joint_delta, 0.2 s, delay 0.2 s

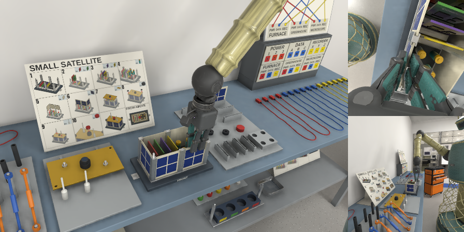R joints 130 17 33 118 -63 -40 5, 627 -69 919, 0 0 -100, 89 -46 0, 10. Torso joints 657. Camera 333 580 1518, 42 -70 -57, -82 -56 9

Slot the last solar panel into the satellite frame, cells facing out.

R506503503501507493495507
